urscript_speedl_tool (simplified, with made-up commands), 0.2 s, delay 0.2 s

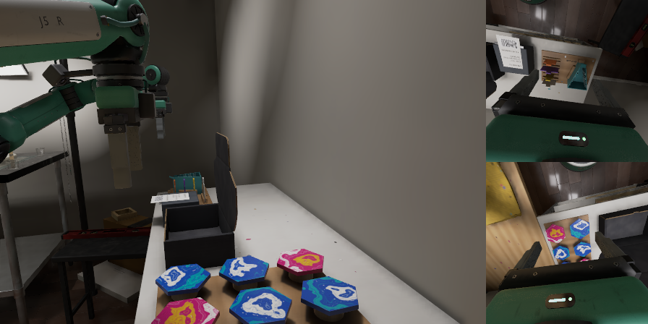R -175 87 462, 0 100 1, -19 -1 98, 110. L -302 86 1138, 0 100 0, -20 0 98, 110. Base. Camera 345, -1 17 99, 100 3 0

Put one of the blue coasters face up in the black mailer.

right: speedl(in_tool([0.000, 0.011, -0.002, 0.00, 0.00, 0.00]), a=5)
right: rq_move(0)
left: speedl(in_tool([0.000, 0.011, 0.005, 0.00, 0.00, 0.00]), a=5)
left: rq_move(0)
set_base([0.001, 0.001, 0.00])
